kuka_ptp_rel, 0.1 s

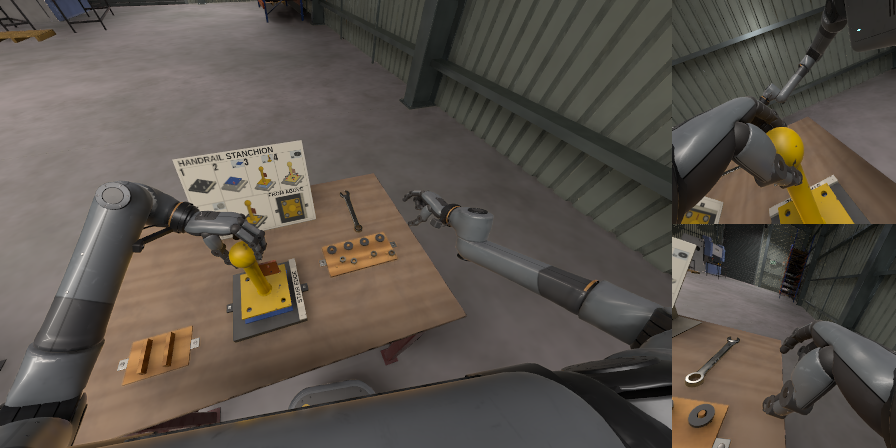R joints 6 68 -36 94 -12 -5 103, 608 -334 969, 38 37 -85, 92 -10 37, 46, tips 17 4 123, 27 90 124, 6 44 75, -13 40 67. L joints 12 40 -1 117 109 -95 -37, 417 143 1095, -32 -40 -86, -8 91 -40, 44, tips 15 -9 125, 26 -70 124, 6 -69 124, -14 -43 56. Torso joints 774. Base. Camera 128 -10 1524, 63 -9 -77, -14 -99 0

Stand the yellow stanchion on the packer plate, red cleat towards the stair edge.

R: GRIP(46.3)
L: PTP_REL {A1 -0.10, A2 -0.01, A3 -0.02, A4 -0.06, A5 -0.05, A6 -0.01, A7 -0.16}
L: GRIP(28.5)
